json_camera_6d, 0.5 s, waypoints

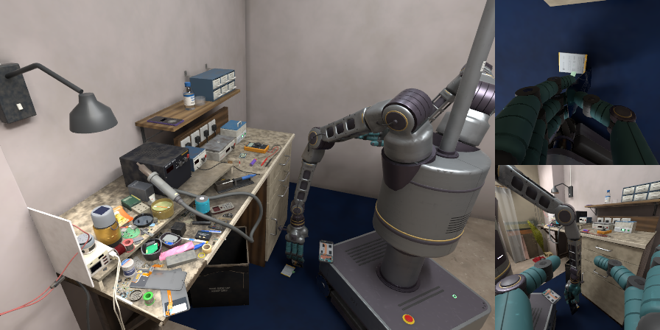R 699 -146 1732, -92 18 -34, -39 -43 82, 74, tips 0 -53 232, 37 161 210, 0 50 235, -37 164 207. L 309 562 1855, 6 92 38, 44 -37 82, 0, tips 0 6 227, 37 -16 235, 0 -15 237, -37 -16 236. Camera 1503, -1 -88 -47
{"right": {"position": [0.699, -0.146, 1.732], "rotation": [0.004, -0.885, -0.466, -0.387, -0.431, 0.815], "gripper": 0.074, "thumb": [0.000, -0.053, 0.232], "index": [0.037, 0.161, 0.210], "middle": [0.000, 0.050, 0.235], "ring": [-0.037, 0.164, 0.207]}, "left": {"position": [0.309, 0.562, 1.855], "rotation": [-0.894, -0.120, 0.432, 0.444, -0.369, 0.816], "gripper": 0.000, "thumb": [0.000, 0.006, 0.227], "index": [0.037, -0.016, 0.235], "middle": [0.000, -0.015, 0.237], "ring": [-0.037, -0.016, 0.236]}}

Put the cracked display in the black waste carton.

{"right": {"position": [0.698, -0.146, 1.732], "rotation": [0.004, -0.885, -0.466, -0.388, -0.431, 0.815], "gripper": 0.074, "thumb": [0.000, -0.053, 0.232], "index": [0.037, 0.165, 0.206], "middle": [0.000, 0.050, 0.235], "ring": [-0.037, 0.164, 0.206]}, "left": {"position": [0.311, 0.563, 1.857], "rotation": [-0.899, -0.108, 0.425, 0.432, -0.394, 0.812], "gripper": 0.000, "thumb": [0.000, -0.007, 0.221], "index": [0.037, -0.002, 0.229], "middle": [0.000, 0.003, 0.229], "ring": [-0.037, 0.000, 0.230]}}
